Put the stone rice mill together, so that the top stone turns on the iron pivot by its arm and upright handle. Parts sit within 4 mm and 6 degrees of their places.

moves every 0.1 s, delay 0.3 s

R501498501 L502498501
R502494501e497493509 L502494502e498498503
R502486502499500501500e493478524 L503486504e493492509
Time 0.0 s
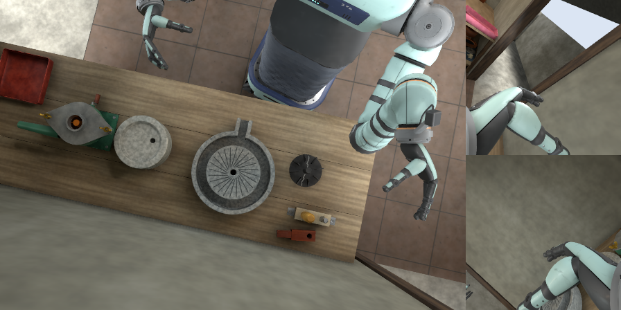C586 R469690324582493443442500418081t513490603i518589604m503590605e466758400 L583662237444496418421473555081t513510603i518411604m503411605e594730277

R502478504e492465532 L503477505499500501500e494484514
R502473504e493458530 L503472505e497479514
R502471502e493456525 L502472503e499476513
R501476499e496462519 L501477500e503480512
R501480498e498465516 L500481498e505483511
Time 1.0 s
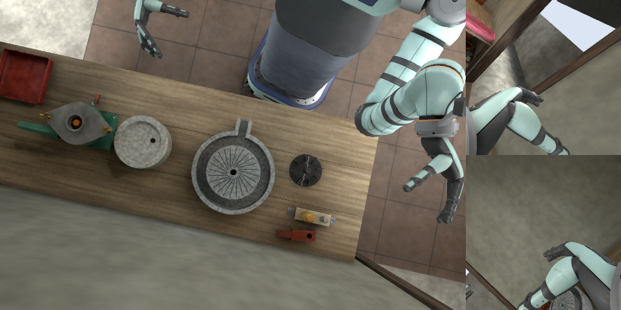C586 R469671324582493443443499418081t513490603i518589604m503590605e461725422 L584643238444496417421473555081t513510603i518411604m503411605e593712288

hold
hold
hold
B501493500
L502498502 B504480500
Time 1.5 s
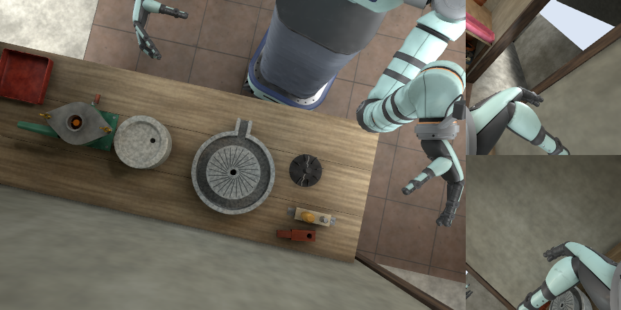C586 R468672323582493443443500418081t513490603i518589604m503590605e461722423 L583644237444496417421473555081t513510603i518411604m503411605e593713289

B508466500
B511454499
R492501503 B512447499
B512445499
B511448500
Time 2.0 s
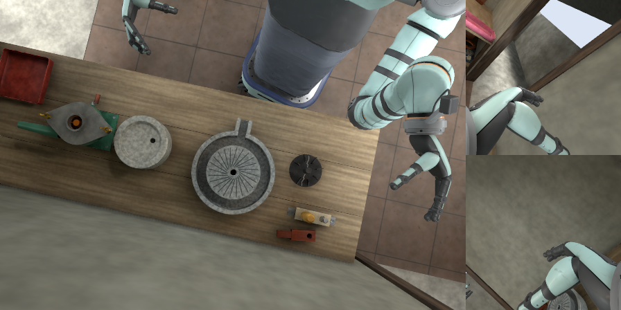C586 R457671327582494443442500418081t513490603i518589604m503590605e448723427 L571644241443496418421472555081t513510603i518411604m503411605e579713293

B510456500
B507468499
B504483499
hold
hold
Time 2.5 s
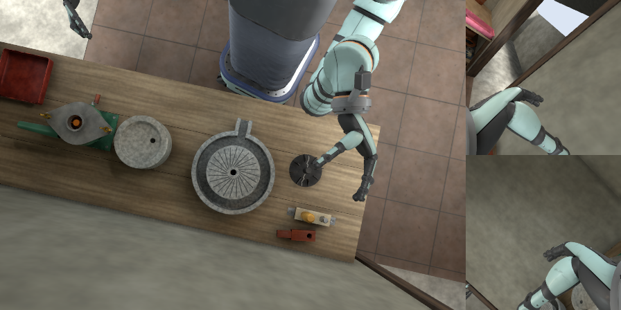C586 R429672335581493442442500418081t513490603i518589604m503590605e422722434 L543643249443496418421473555081t513510603i518411604m503411605e555713299

hold
hold
hold
hold
hold
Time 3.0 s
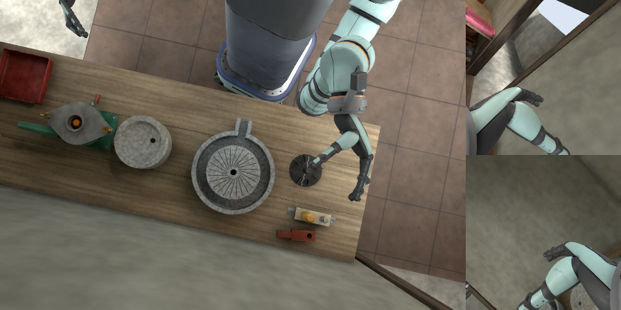C586 R430671335581494442442500418081t513490603i518589604m503590605e421722435 L544643248443496418421472555081t513510603i518411604m503411605e553713300

hold
hold
hold
Lm500501500
Li498500500m500513500
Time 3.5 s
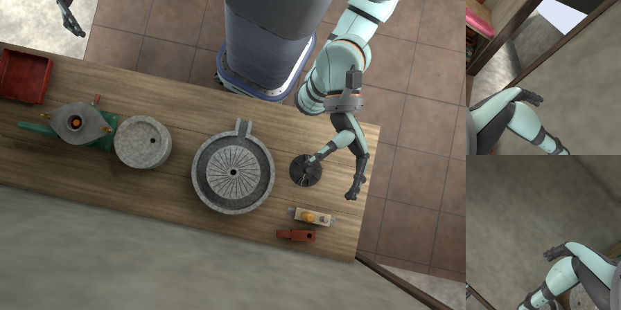C586 R429671335581493442442500418081t513490603i518589604m503590605e421722435 L543643248443496418421473555081t513510603i518411604m503411605e553713300

Li497500500m500540488
Li496500500m501546471
Li497500500m502535461
Lm502516469
Li499500500m501505484
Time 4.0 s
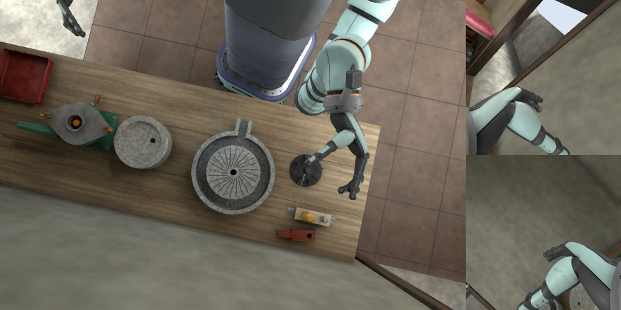C586 R429672335581493442442500418081t513490603i518589604m503590605e421722435 L543643248443496418421473555068t513510603i515411604m503448594e553713300

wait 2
Rt500499500i500502500
Rt500494498i500507497m500504498
Rt498487493i500514492m500511494
Rt500483489i500521486m500517489
Rt500485488i500515489m500516488
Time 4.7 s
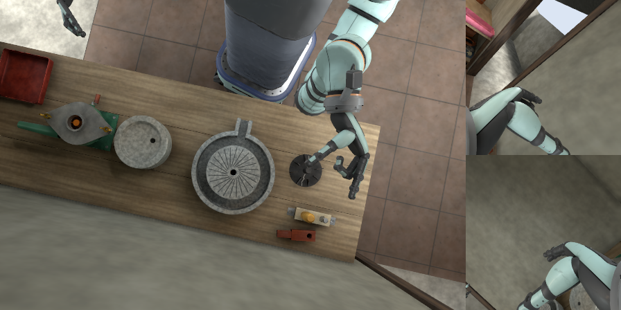C586 R429671335581493442442500418081t513489603i518590604m503590605e421722435 L543643248443496418421473555061t513510603i513411604m505464563e553713300

Ri500511490m500511491
Ri500507493
Rt501498498i500504495
Ri500500498
R502499500500499498500 L504501500500499498500t500495501i500505501e507502497
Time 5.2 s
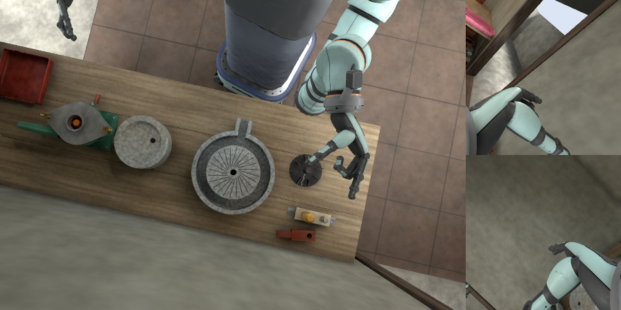C586 R429671335581493442442500418081t512470590i518609592m503609592e421722435 L543643248443496418421473555061t513510603i513411604m505464563e553713300

R502501499499498495500 L509504499501497494500t500489501i500511501e513504495
R502504497499496490500 L515509496497493490500t500487501i500511501
R502507495498493484500 L520513495491489487500t500487500i500512500
R502509494498492479500 L521515495485489488500t500489500i500513500
R503509493499492477500 L518513496482491490500t500488500i500512500
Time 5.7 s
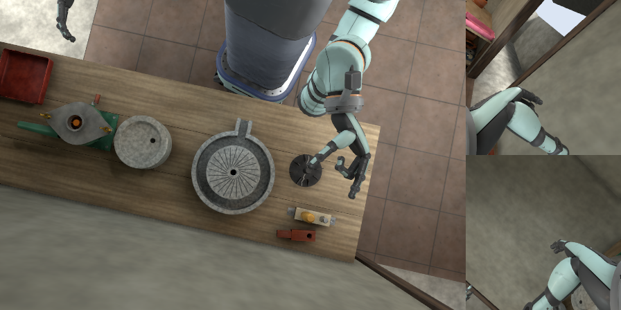C586 R429672335582488444444503417081t513469589i518610589m503611591e423725433 L545645248446500416418478553049t513503605i513419605m505464563e558715298

R504510493499492477500 L516511498482494492500t500495500i500504500
R504510494499493477500 L513511498482497494500t501482498i501515498m500500498
R504510494499493476500 L512510498482500495500t500498500i500504500m500500499
R504510494500493476500 L511509498483502495500t500498500
R504510494500493476500 L510509498483503495500i499497501m500500501
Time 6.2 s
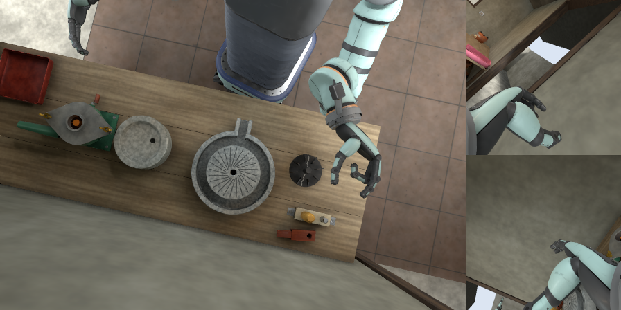C586 R430677331578454457462520410081t513469589i518610589m503611591e432737426 L555652245459483410409508540026t513488605i513434605m505464563e582731303

R504510493500493476500 L509509498484503495500
R504510493501493477500 L508509498485504495500
R504510494501493477500 L507508498486505495500
R504509494501493476500 L507508499487505495500
R504509494502493476500 L507508499488506495500
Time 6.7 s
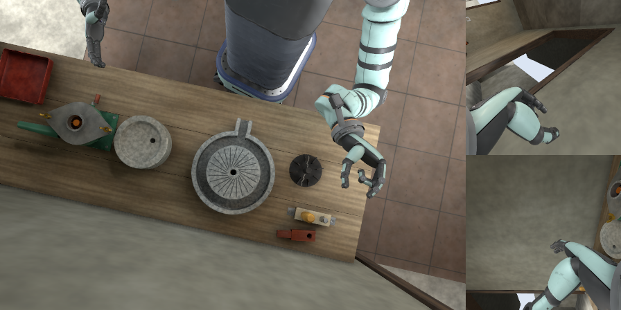C586 R431682328554423466487531406081t513469589i518610589m503611591e443747420 L560657244453461421412529537020t513483604i513438606m505464562e604737311

R504509494502493477500 L506507499490506495500
R504508494502493477500 L505507498491506495500
R504509494502493476500 L505507498491506495500
R503509494502493476500 L505506499492506495500
R503508493502493477500 L504506499493506495500
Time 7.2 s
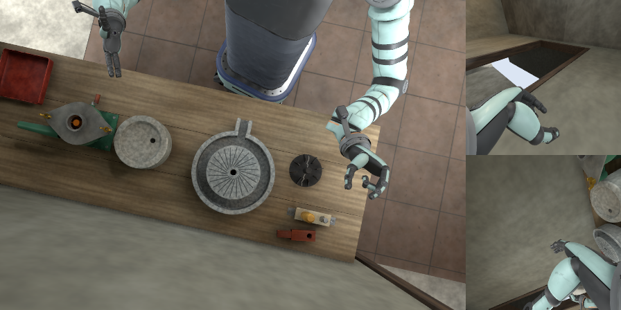C586 R431688324519407469515534407081t513469589i518610589m503611591e454752418 L562662243441450436420546538020t513483604i513438606m505464562e616737317

R503507494502493477500 L503506499494506494500
R503508494502492476500 L503507499494507494500
R503507494502492476500 L504507499494507493500
R503507493502493477500 L504508498493507492500
R503507493503492477500 L504511497493509491500
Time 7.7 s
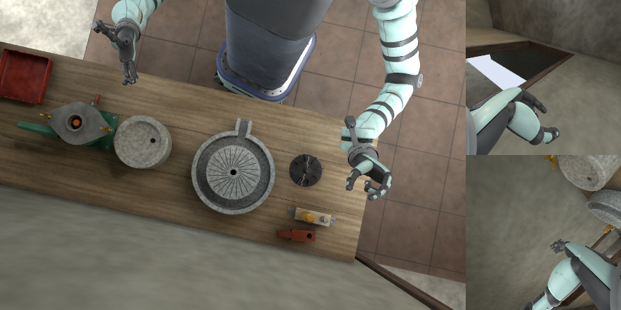C586 R432693320481408465541524412081t513469589i518610589m503611591e462755417 L564667242429449451430560539020t513483604i513438606m505464562e626733318

R502507493503492477500 L504515496494511487500
R501507494502492477500 L505519496496512482500
R501507494502493476500 L505526494499513478500
R501507493503493476500 L505532493504512473500
R501506493503492477500 L505536492510508472500
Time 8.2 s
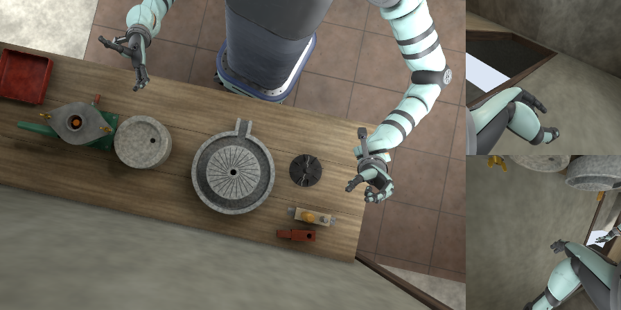C586 R432698315451424457559507420081t513469589i518610589m503611591e464756417 L566674241415458468447574541020t513483604i513438606m505464562e637721317

R500506493503492477500 L504538492516502473500
R499507493503492476500 L503536492520497475500
R499507492503493476500 L503532494521493480500
R499506492503493477500 L503528495519490484500
R499506492503493477500 L503525495517489487500
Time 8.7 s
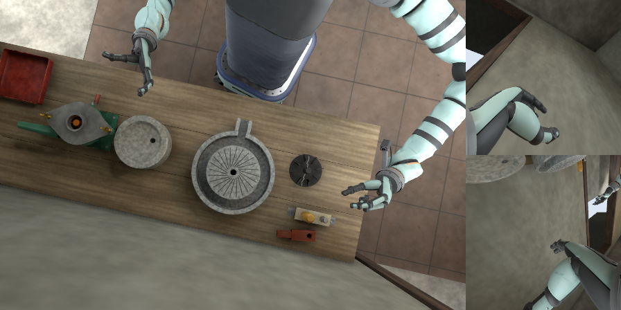C586 R432704310429457444568479430081t513469589i518610589m503611591e457754418 L568696236402510482497580560020t513483604i513438606m505464562e649693316

R498507491504493476500 L503519497514490491500
R498507491504493476500 L502513499511492494500
R498507491504493477500 L500510499508493496500
R498506490504493477500 L500508499507493496500
R497507490505494476500 L502509500508493496500
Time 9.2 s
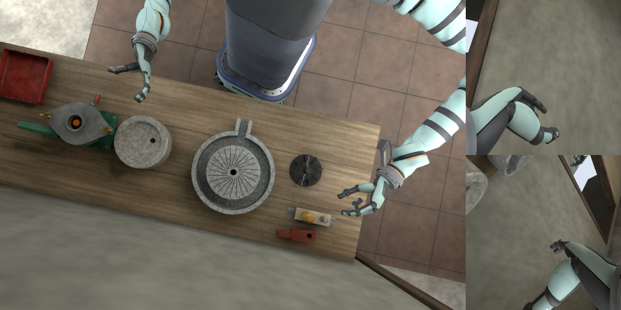C586 R431709304426495433561454436081t513469589i518610589m503611591e451751415 L571712232412540474501556583020t513483604i513438606m505464562e651691319

R497507490505494476500 L504510500508493496500
R496507490505495476500 L503511499508492496500
R495508489506495476500 L502513499510489496500
R496508489506495476500 L503515498511487496500
R496508489506495477500 L503514498511486496500
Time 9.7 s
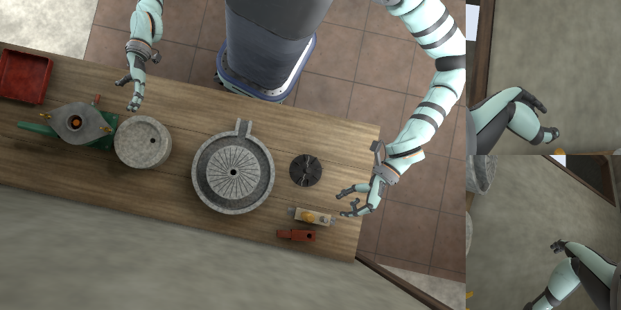C586 R431715298441531426543435438081t513469589i518610589m503611591e444747410 L572718231419550470493543590020t513483604i513438606m505464562e645720326

R496508488507496477500 L503515498512485496500
R496508487508496477500 L503516499513484497500
R495508487508496477500 L504517499513482497500
R495509487508497477500 L504517498513481496500
R495509487509498477500 L504518498513480496500
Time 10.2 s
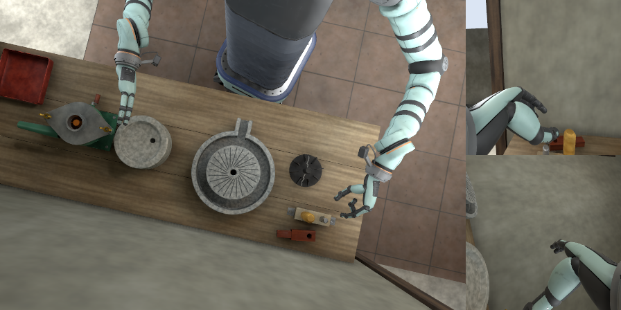C586 R429722290468562428517429432081t513469589i518610589m503611591e438741403 L574728229431563463472524593020t513483604i513438606m505464562e634732326

R496509487510498478500 L505518499512479497500
R496508488509498481500 L504516500511480497500
R497506491507499484500 L503513500510483497500
R498504494506500488500 L503509500507487497500
R499503496504500493500 L502505500505492498500
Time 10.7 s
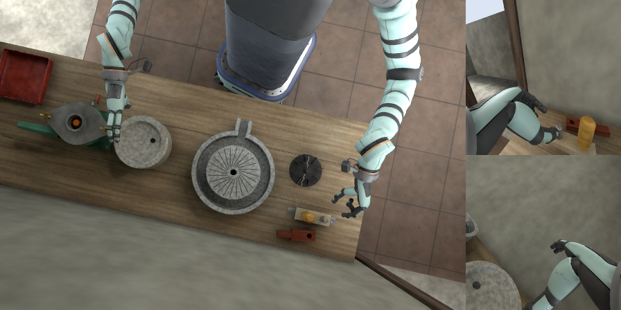C586 R428728283502580439492440421081t513469589i518610589m503611591e432734395 L577738228450575457440505580020t513483604i513438606m505464562e620739322

R499500498502499496500 L501502500503495499500
R500499500
hold
hold
hold
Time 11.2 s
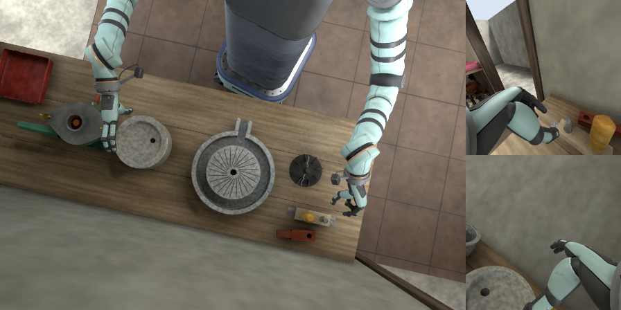C586 R427731280517583446484449416081t513469589i518610589m503611591e431731392 L578743227460581457427500568020t513483604i513438606m505464562e613741320

hold
hold
L500498502
R500497502 L500497502
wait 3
R501501498 L499501498
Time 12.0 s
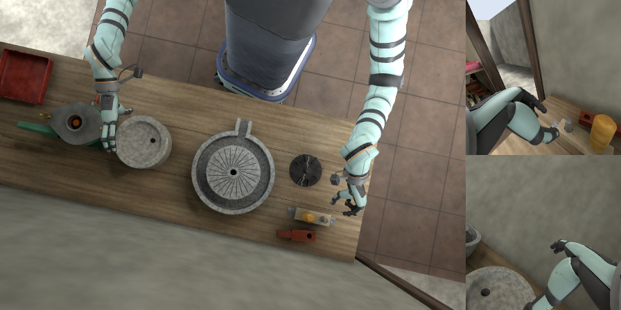C586 R427731280517583446484448416081t513469589i518610589m503611591e431731392 L578743227460581457427500568020t513483604i513438606m505464562e613741320

R503504494 L497504495
R505508488 L495509490
R506511483 L493513486
R507513481500501500500 L493514487
R507513481 L493513490
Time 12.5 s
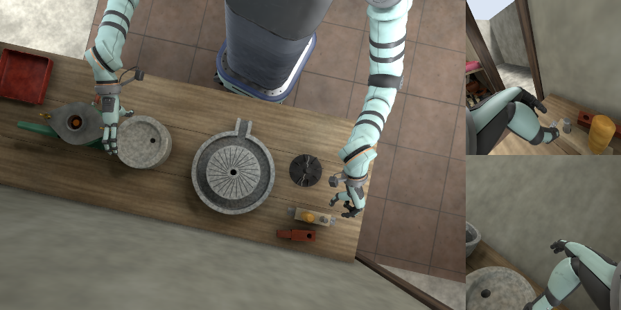C586 R428733277517583446484448416081t513469589i518610589m503611591e432731389 L577745224460581457427500568020t513483604i513438606m505464562e612740318

R506513486 L494511493
R504512492 L494509495
R501510498 L495507496
R500508500 L496506497t500497500i500504500
R500505501 L498504499t500494500i500506500
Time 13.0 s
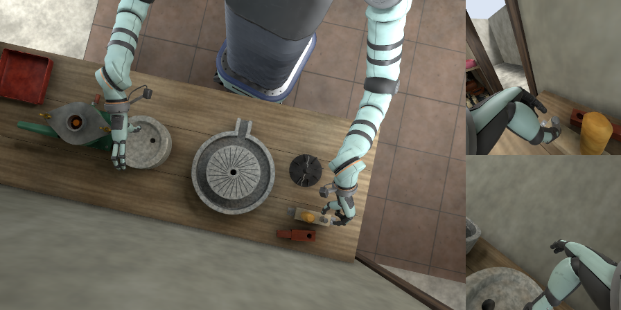C586 R431741268516583446484449416081t513469589i518610589m503611591e437731382 L573753218460581457427500568020t513483604i513438606m505464562e609740316

R501502501 L499502500i500506500e502498497
Lt500495500i500506500e502497497
L500498501t499496500i500506500
Lt500496500i501506500
Lt500496500i501507500
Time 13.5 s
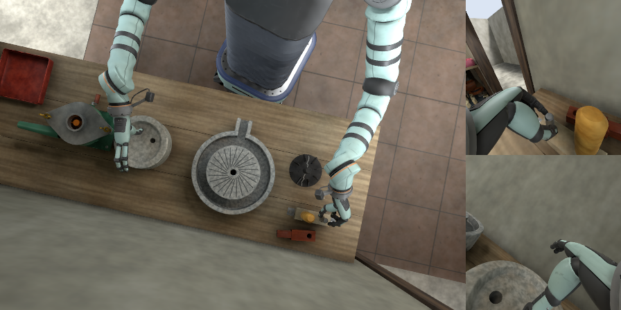C586 R431744267516583446483448416081t513469589i518610589m503611591e438732382 L572756217460581457427500568011t513478604i513445606m505464562e609739315

Lt500496500
L500498501499501500500t500497499i500504498
Lt501493498i501508497m500500498
R500498502 L500499501500500500500t501489496i502512495m500500497
Li502511496
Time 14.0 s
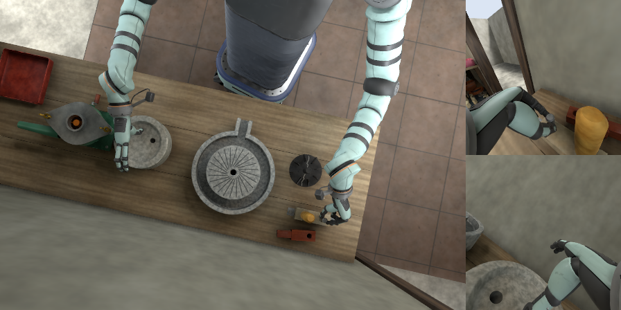C586 R431744267516583446483448416081t513469589i518610589m503611591e438732382 L572756217460581457427500568006t513475605i513450606m505464562e609739315

Lt501489497i502512496m500500497
L500497501i502511496m500500497
R500499503 L500495501
R500499506 L500492501m500500497
R501499512 L500486501500501500500
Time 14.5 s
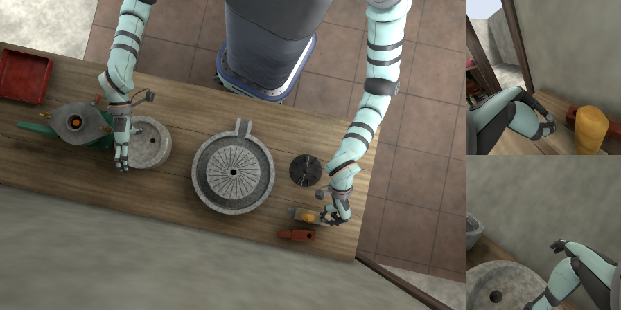C586 R431744268516583446483448416081t513469589i518610589m503611591e438732382 L572756217460581457427500568004t513474604i513451605m505463558e609739315

R502499518500501500500 L500481502
R505499524500503500500 L502476503500501500500m500500498
R507500528500504500500t500498498 L504472506500502500500
R509502531500504500500t502490492 L507470512500505500500
R510502533500505500500t505480486 L507469517499507500500m500499498e513496501
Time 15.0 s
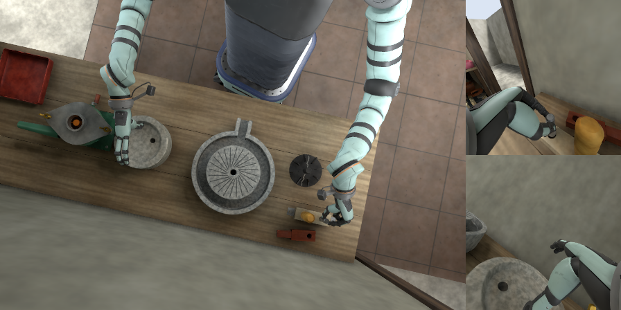C586 R432744274515583446482448416081t511478595i518610589m503611591e438736389 L572748217460581458428500569004t513474604i514451605m506463555e609738314

R510502535501505499500t507469480 L495473520499508500500e508497500
R510503536501505499500t508460473 L480481521500509500500
R509504536501505499500t507453467 L471488519500508500500
R509504536502505499500t507447460 L467493517500507500500
R509505531502504499500t505446456 L466495517500507501500
